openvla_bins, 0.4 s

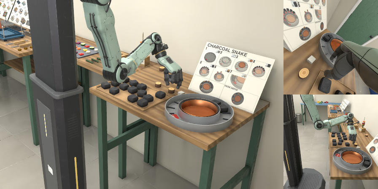R 171 -56 1866, 1 90 45, 75 29 -59, 30, tips 19 23 149, 20 90 150, 8 53 89, -13 49 80. Base. Camera 836, 3 -90 -43

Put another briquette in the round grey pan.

91 130 143 125 122 129 65 128 128 128 128 128 128 128 128 128 128 128 128 128 128 128
